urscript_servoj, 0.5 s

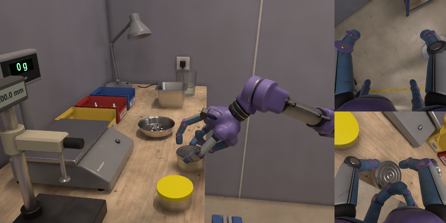R joints 12 33 104 43 -90 142, 683 -484 60, 64 -23 -73, -33 -94 0, 83, tips 0 -51 179, 45 0 179, -3 52 179, 26 0 113. L joints 11 119 130 -102 83 -65, 461 412 299, 31 11 -94, 17 -98 -6, 195, tips 0 110 179, 110 0 179, 0 -110 179, -110 0 179. Camera 830 228 474, -9 -93 -37, -99 10 -1
servoj([0.2153, 0.5707, 1.8200, 0.7457, -1.5709, 2.4864]) # right
rq_move(146) # right
set_thumb([0.000, -0.051, 0.179]) # right
set_index([0.045, 0.000, 0.179]) # right
set_middle([-0.003, 0.052, 0.179]) # right
set_ring([0.026, 0.000, 0.113]) # right
servoj([0.1911, 2.0703, 2.2752, -1.7744, 1.4536, -1.1379]) # left
rq_move(0) # left
set_thumb([0.000, 0.110, 0.179]) # left
set_index([0.110, 0.000, 0.179]) # left
set_middle([0.000, -0.110, 0.179]) # left
set_ring([-0.110, 0.000, 0.179]) # left

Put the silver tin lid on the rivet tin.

servoj([0.1858, 0.5804, 1.8387, 0.7291, -1.5338, 2.4819]) # right
rq_move(166) # right
set_thumb([0.000, -0.045, 0.178]) # right
set_middle([-0.003, 0.043, 0.177]) # right
servoj([0.1919, 2.0693, 2.2757, -1.7753, 1.4548, -1.1379]) # left
